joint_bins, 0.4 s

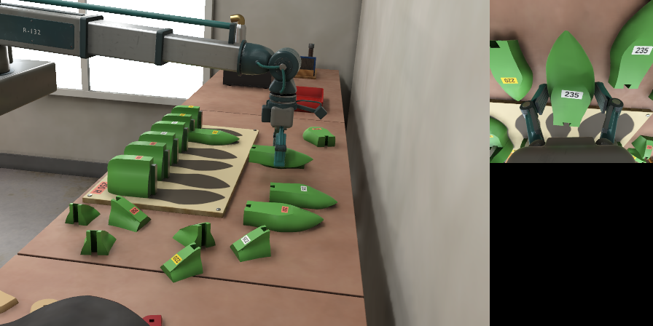R joints 3 87 163 163 0 -86 -10, 835 -40 61, 1 0 -100, 13 -99 0, 77. Torso joints 623. Camera 907 -1310 493, -11 94 -33, 99 14 5

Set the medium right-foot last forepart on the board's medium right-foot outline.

127 137 95 95 128 118 127 179 128
